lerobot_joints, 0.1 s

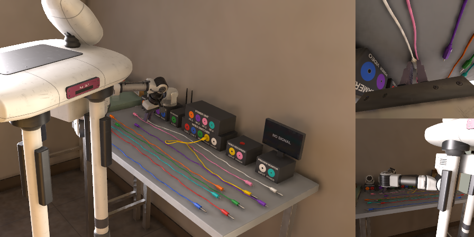R joints -49 89 91 87 -69 -99 -114, 826 135 869, 7 37 -93, -98 22 1, 12. Torso joints 611. Base. Camera -817 -965 1729, 80 45 -40, 51 -86 6
{"j1.pos": -48.6, "j2.pos": 88.9, "j3.pos": 91.1, "j4.pos": 86.7, "j5.pos": -69.0, "j6.pos": -98.7, "j7.pos": -114.3, "grip.pos": 10, "t1.pos": 611.3, "forward.pos": 0.0, "left.pos": 0.0, "turn_left.pos": 0.0}

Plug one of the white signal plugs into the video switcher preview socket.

{"j1.pos": -48.9, "j2.pos": 89.3, "j3.pos": 90.8, "j4.pos": 87.3, "j5.pos": -69.2, "j6.pos": -98.8, "j7.pos": -113.5, "grip.pos": 0, "t1.pos": 611.4, "forward.pos": 0.2, "left.pos": -0.1, "turn_left.pos": 0.0}
